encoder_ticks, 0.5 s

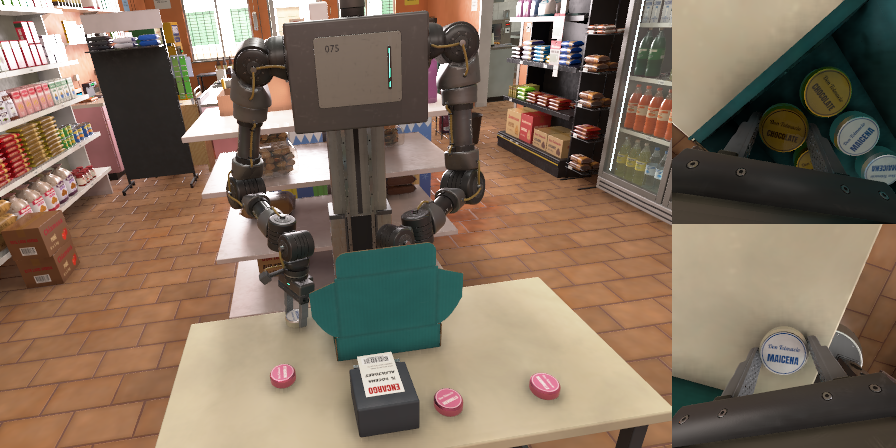R joints -12 16 -28 102 0 -83 88, 303 -225 18, 8 -12 -99, -84 -55 0, 60. L joints 6 6 -48 89 -11 -88 100, 351 65 29, 11 9 -99, 66 -76 0, 58. Torso joints 929. Base. Camera 1276 -119 736, -91 2 -42, 6 99 -8
1915,2231,1726,3207,2045,1098,3053,60,2114,2120,1501,3057,1925,1050,3181,58,929,0,0,2048

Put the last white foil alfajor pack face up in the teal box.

1915,2232,1724,3208,2047,1097,3054,55,2115,2121,1496,3042,1928,1067,3182,55,929,0,0,2048
